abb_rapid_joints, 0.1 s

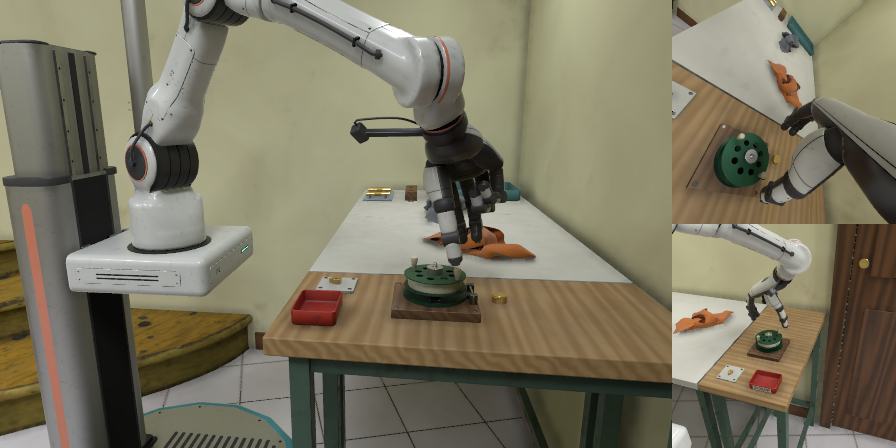R joints 27 29 89 21 78 -147, 652 -146 108, 21 -6 -98, 27 96 -1, 116, tips 21 -4 177, 34 134 179, 9 134 178, -14 58 93, -30 55 84. Torso joints 443. Base. Camera 564 -911 310, -15 96 -22, 99 15 -2
MoveAbsJ [26.7,28.6,89.1,20.8,77.6,-146.9], vmax, fine, tool0;
g_MoveTo 116.3;
Set_thumb [21.2,-3.9,176.8];
Set_index [33.6,133.6,178.5];
Set_middle [8.6,133.9,178.0];
Set_ring [-14.2,57.5,93.2];
Set_little [-29.9,55.1,84.1];
Set_torso [443.0];
Set_base [0.0,0.0,0.0];

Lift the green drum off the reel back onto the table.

MoveAbsJ [29.2,22.9,99.1,27.2,71.1,-152.6], vmax, fine, tool0;
g_MoveTo 115.7;
Set_thumb [21.2,-2.1,176.8];
Set_index [33.6,134.6,177.7];
Set_middle [8.6,135.2,178.0];
Set_ring [-14.3,57.2,93.0];
Set_little [-29.4,55.2,84.2];
Set_base [0.0,0.1,0.0];
